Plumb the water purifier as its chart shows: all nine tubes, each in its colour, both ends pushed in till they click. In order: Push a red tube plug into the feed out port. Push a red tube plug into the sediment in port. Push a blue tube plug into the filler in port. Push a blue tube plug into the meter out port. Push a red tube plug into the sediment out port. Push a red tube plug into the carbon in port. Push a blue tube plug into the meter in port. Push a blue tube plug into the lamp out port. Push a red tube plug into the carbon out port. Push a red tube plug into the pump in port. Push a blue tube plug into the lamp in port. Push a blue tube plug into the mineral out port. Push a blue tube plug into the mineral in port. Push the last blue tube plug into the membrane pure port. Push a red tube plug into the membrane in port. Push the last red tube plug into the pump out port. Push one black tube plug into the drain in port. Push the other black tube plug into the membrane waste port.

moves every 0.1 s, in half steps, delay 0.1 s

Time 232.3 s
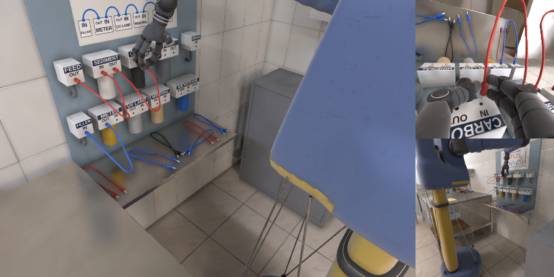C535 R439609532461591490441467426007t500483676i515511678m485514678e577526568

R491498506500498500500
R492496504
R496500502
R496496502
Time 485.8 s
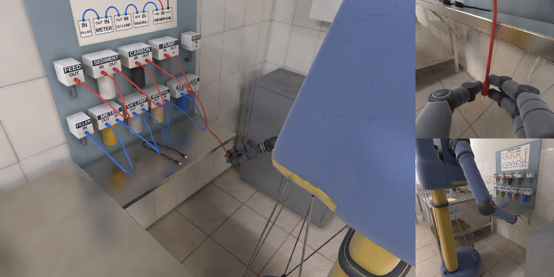C535 R544746551411546500495491599007t500485676i515514678m485516678e698647499

R531380480534464496500t500514494
R526374484536462497500
R516372491536462497500
R503368499537460496500
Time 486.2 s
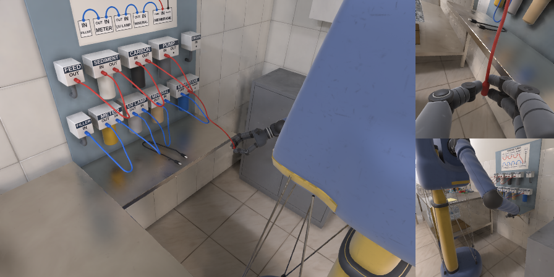C535 R551720547414550489469466589007t500485676i515514678m485516678e713624515

R494368506535458495500
R487364513536456493500
R485366514534456492500
R483366515534458492500
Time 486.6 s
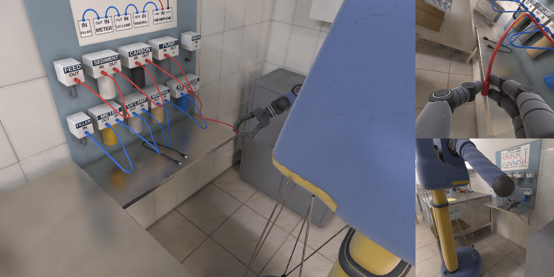C535 R549693549421558480445447564007t500485676i515514678m485516678e714606532

R484368513533458494500
R485374512533460494500
R484378513532460492500e461460554
R483384510531462494500
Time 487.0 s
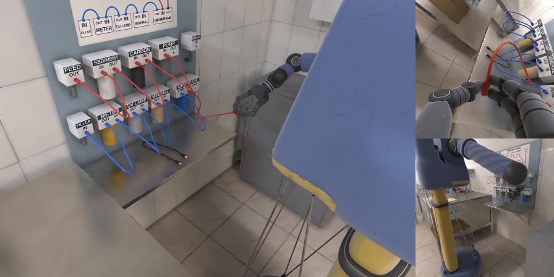C535 R547670551430566475430439536007t500485676i515514678m485516678e710596541

R483390510529464493500
R481394511529468493500
R470404509526470493500
R464410507523470494500
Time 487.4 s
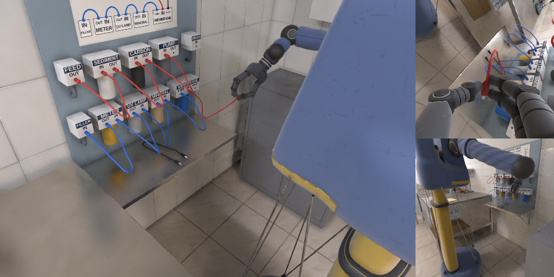C535 R543646554440576474422438500007t500485676i515514678m485516678e697589553

R452416506522472493500
R442422507522474493500
R433426506522476496500
R437436504519478496500
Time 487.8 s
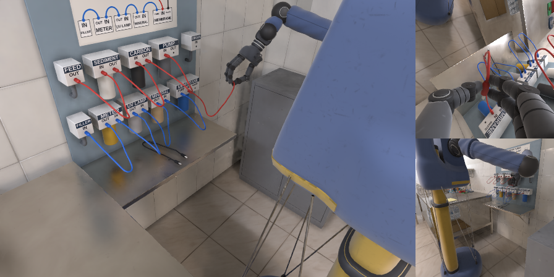C535 R535631556447581476422442478007t500485676i515514678m485516678e683588561

R446444502517482497500e413474536
R448450501515484496500e432452536
R448450501515484496500e437438537
R446452502515484496500e438430535
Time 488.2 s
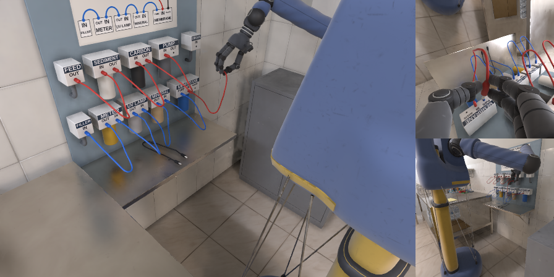C535 R522619558452586480425448458007t500485676i515514678m485516678e661579571

R443452502517484497500e437426532
R440450503516482498500e438428528
R428454510517482497500e421434524
R408462515518480498500e402434521
